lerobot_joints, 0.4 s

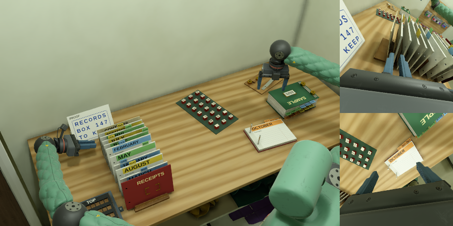R joints 113 89 -91 118 -79 108 80, 550 -571 258, 0 0 -100, -75 -66 0, 102. L joints 97 32 -119 56 1 86 -94, 946 185 118, -35 -88 -33, -93 29 21, 15. Torso joints 539. Base. Camera -101 680 1388, 52 -49 -70, -68 -73 -1
{"right_j1.pos": 112.8, "right_j2.pos": 88.6, "right_j3.pos": -91.4, "right_j4.pos": 118.1, "right_j5.pos": -79.3, "right_j6.pos": 108.0, "right_j7.pos": 79.5, "right_grip.pos": 93, "left_j1.pos": 97.3, "left_j2.pos": 31.8, "left_j3.pos": -119.1, "left_j4.pos": 56.4, "left_j5.pos": 0.6, "left_j6.pos": 85.7, "left_j7.pos": -94.3, "left_grip.pos": 13, "t1.pos": 538.8, "forward.pos": 0.0, "left.pos": 0.0, "turn_left.pos": 0.0}

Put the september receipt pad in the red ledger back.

{"right_j1.pos": 112.8, "right_j2.pos": 88.6, "right_j3.pos": -91.5, "right_j4.pos": 118.1, "right_j5.pos": -79.3, "right_j6.pos": 107.9, "right_j7.pos": 79.6, "right_grip.pos": 93, "left_j1.pos": 97.1, "left_j2.pos": 31.5, "left_j3.pos": -119.3, "left_j4.pos": 60.5, "left_j5.pos": 0.9, "left_j6.pos": 81.2, "left_j7.pos": -94.5, "left_grip.pos": 13, "t1.pos": 540.2, "forward.pos": 0.1, "left.pos": 0.1, "turn_left.pos": 0.0}
